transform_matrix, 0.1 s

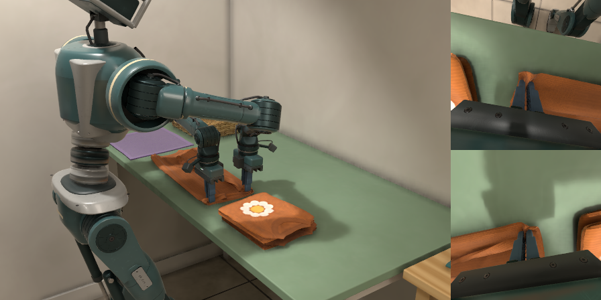R 452 -78 818, -4 1 -100, -3 -100 0, 4. L 312 -79 817, 4 -1 -100, 4 100 0, 6. Base. Camera -474 -1403 1579, 50 79 -36, 84 -54 -1
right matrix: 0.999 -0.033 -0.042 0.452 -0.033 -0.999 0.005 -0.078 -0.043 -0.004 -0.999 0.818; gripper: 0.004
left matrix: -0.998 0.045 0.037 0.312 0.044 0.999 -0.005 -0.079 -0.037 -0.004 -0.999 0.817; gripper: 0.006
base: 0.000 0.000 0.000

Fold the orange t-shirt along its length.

right matrix: 0.999 -0.034 -0.040 0.452 -0.033 -0.999 0.015 -0.077 -0.040 -0.013 -0.999 0.829; gripper: 0.000
left matrix: -0.998 0.045 0.033 0.313 0.045 0.999 0.016 -0.076 -0.032 0.017 -0.999 0.829; gripper: 0.005
